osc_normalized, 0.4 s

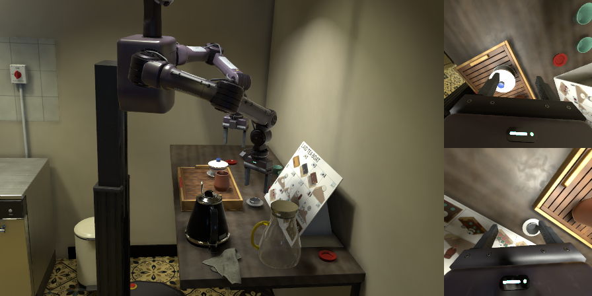R 492 -84 974, -1 -1 -100, -74 67 0, 88. L 396 226 1052, 0 0 -100, 94 -35 0, 79. Base. Camera 379 -1665 1640, -2 95 -31, 100 4 6

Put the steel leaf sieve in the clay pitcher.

[0.021, 0.431, -0.274, 0.000, -0.007, -0.207, -0.61, 0.002, 0.002, -0.001, 0.000, 0.000, 0.000, -0.43, 0.000, 0.000, 0.000]
